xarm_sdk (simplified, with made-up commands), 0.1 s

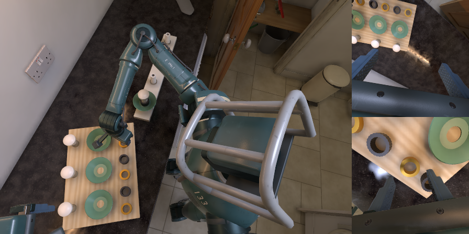R 374 -209 77, 1 1 -100, 80 -60 1, 58. L 447 102 476, 0 0 -100, 0 100 0, 110. Base. Camera 227 49 903, -11 -38 -92, -99 12 7
right.set_servo_cartesian([374.2, -208.9, 77.1, 179.7, -0.7, 53.2])
right.set_gripper_position(447)
left.set_servo_cartesian([446.7, 101.6, 475.8, -180.0, 0.1, -180.0])
left.set_gripper_position(850)
base.move(0.0, 0.0, 0.0)

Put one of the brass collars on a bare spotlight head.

right.set_servo_cartesian([374.5, -208.4, 71.6, 179.7, -0.7, 53.4])
left.set_servo_cartesian([446.7, 101.8, 475.8, -179.9, 0.1, -180.0])
base.move(-0.2, 0.1, 0.0)
